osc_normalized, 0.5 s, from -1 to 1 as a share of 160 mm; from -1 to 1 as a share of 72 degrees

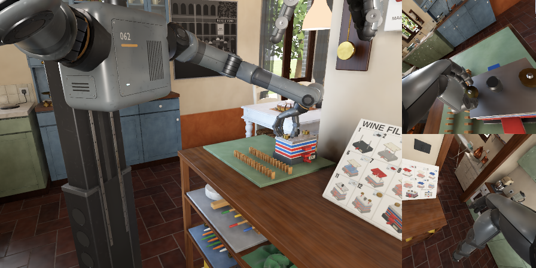R 553 -145 522, 0 0 -100, 100 0 0, 96, tips 17 -13 122, 29 106 123, 6 107 125, -18 107 121. L 435 580 141, -1 -1 -100, 95 -32 -1, 32, tips 17 -22 124, 26 -71 125, 6 -71 124, -15 -72 121. Base. Camera 569 -581 499, -42 86 -30, 90 43 -3

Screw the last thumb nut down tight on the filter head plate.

[0.000, 0.000, 0.000, 0.000, 0.000, 0.000, -1.00, 0.000, 0.000, 0.000, 0.000, 0.000, 0.000, 0.000, 0.000, 0.000, 0.000, 0.000, 0.000, 0.000, 0.000, 0.000, 0.000, 0.000, 0.000, 0.57, 0.002, -0.029, -0.001, -0.007, 0.038, 0.001, 0.000, 0.024, 0.000, -0.001, 0.037, 0.001, 0.000, 0.000, 0.000]
